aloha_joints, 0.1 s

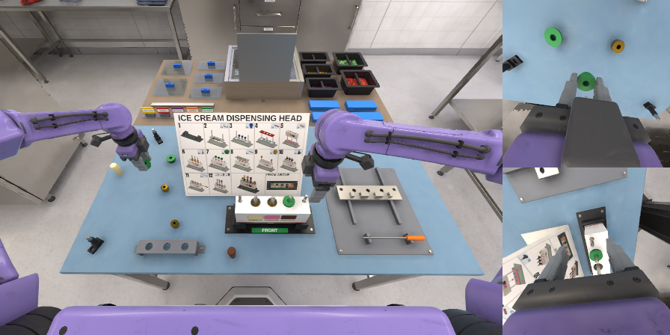R joints 109 53 69 122 -55 -94 6, 416 -169 189, 0 1 -100, -100 1 0, 72. L joints 116 41 28 79 -39 -64 -58, 564 380 92, 1 0 -100, -100 0 -1, 34. Torso joints 812. Base. Head 0 55. Camera 121 1 693, 58 0 -82, 0 -100 0
[2.032, 0.724, 0.483, 1.373, -0.686, -1.110, -1.005, 0.36, 1.904, 0.926, 1.200, 2.136, -0.956, -1.646, 0.099, 0.76, 0.812, 0.000, 0.000, 0.000, 0.001, 0.958]

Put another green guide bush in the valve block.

[2.211, 0.729, 0.403, 1.668, -0.771, -1.054, -0.818, 0.01, 1.859, 1.091, 1.169, 2.095, -1.027, -1.654, -0.086, 0.76, 0.813, 0.000, 0.000, 0.000, 0.001, 0.955]
